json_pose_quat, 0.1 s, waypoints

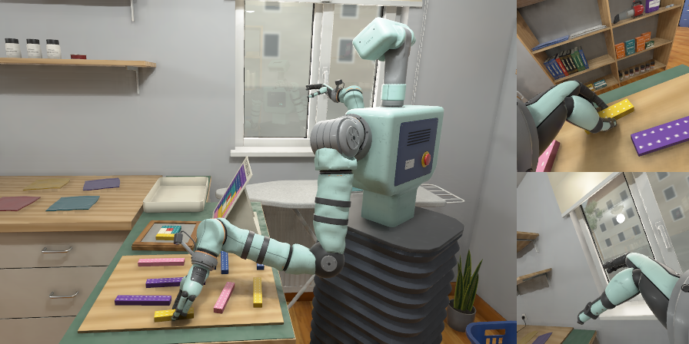R 515 -227 499, 74 64 -19, 66 -65 38, 81, tips 13 -10 103, 18 89 104, 3 90 105. L 133 641 24, 26 43 -87, 86 -51 0, 10, tips 13 -23 105, 13 -55 106, 5 -37 62. Base. Camera -496 944 551, 72 -64 -27, -66 -75 2
{"right": {"position": [0.515, -0.227, 0.499], "rotation": [0.099, -0.657, -0.408, -0.627], "gripper": 0.081, "thumb": [0.013, -0.010, 0.103], "index": [0.018, 0.089, 0.104], "middle": [0.003, 0.090, 0.105]}, "left": {"position": [0.133, 0.641, 0.024], "rotation": [0.128, -0.839, -0.478, -0.226], "gripper": 0.010, "thumb": [0.013, -0.023, 0.105], "index": [0.013, -0.055, 0.106], "middle": [0.005, -0.037, 0.062]}, "base": [0.000, 0.000, 0.000]}

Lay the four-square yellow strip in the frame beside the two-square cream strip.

{"right": {"rotation": [0.098, -0.656, -0.407, -0.628]}, "left": {"rotation": [0.129, -0.840, -0.478, -0.224], "gripper": 0.000, "thumb": [0.013, -0.027, 0.105], "index": [0.013, -0.050, 0.106]}}
